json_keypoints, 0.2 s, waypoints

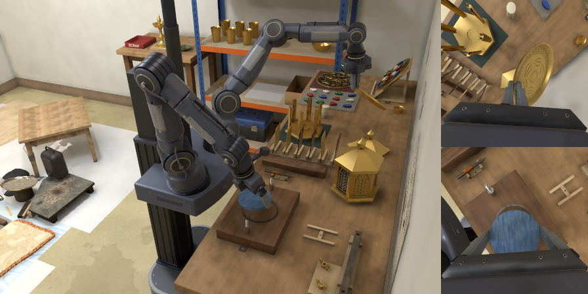R 345 -187 115, 17 30 -94, 87 -50 0, 108. L 531 450 252, 7 6 -100, 77 63 9, 4. Base. Camera 727 -1136 971, -39 74 -54, 90 43 -6
{"right": {"points": [325.0, -223.2, 227.9, 289.8, -155.6, 115.4, 400.4, -219.3, 114.9]}, "left": {"points": [522.5, 443.2, 371.0, 540.7, 457.9, 252.7, 521.8, 442.6, 250.4]}, "base": [0.0, 0.0, 0.000]}

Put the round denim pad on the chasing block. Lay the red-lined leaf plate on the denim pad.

{"right": {"points": [325.1, -223.3, 228.3, 294.4, -158.0, 115.7, 396.4, -217.0, 115.4]}, "left": {"points": [499.8, 394.9, 390.1, 518.1, 409.4, 271.9, 502.5, 397.1, 269.7]}}
